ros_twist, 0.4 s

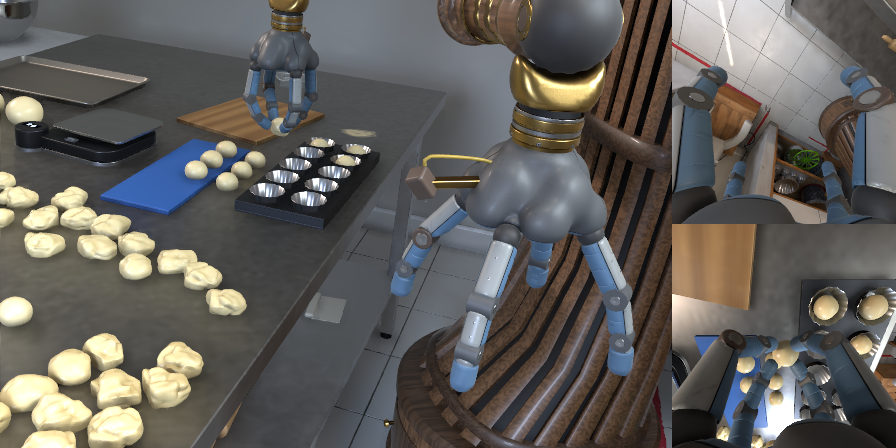R 581 -182 82, 1 -1 -100, -21 98 -1, 33, tips 0 -26 178, 26 0 178, 0 27 178, -27 0 178. L 532 677 165, 0 0 -100, 71 -71 0, 195, tips 0 110 179, 110 0 179, 0 -110 179, -110 0 179. Base. Camera 888 1231 543, -27 -86 -42, -96 26 9

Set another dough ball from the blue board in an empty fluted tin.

right_twist: {linear: {x: -0.116, y: 0.105, z: -0.036}, angular: {x: 0.00, y: 0.00, z: 0.00}}
right_gripper: {position: 0.032}
right_thumb: {thumb_x: 0.000, thumb_y: 0.000, thumb_z: 0.000}
right_index: {index_x: 0.000, index_y: 0.000, index_z: 0.000}
right_middle: {middle_x: 0.000, middle_y: 0.000, middle_z: 0.000}
right_ring: {ring_x: 0.000, ring_y: 0.000, ring_z: 0.000}
left_twist: {linear: {x: 0.000, y: 0.001, z: 0.000}, angular: {x: 0.00, y: 0.00, z: 0.00}}
left_gripper: {position: 0.195}
left_thumb: {thumb_x: 0.000, thumb_y: 0.000, thumb_z: 0.000}
left_index: {index_x: 0.000, index_y: 0.000, index_z: 0.000}
left_middle: {middle_x: 0.000, middle_y: 0.000, middle_z: 0.000}
left_ring: {ring_x: 0.000, ring_y: 0.000, ring_z: 0.000}
cmd_vel: {linear: {x: 0.000, y: 0.000}, angular: {z: 0.000}}
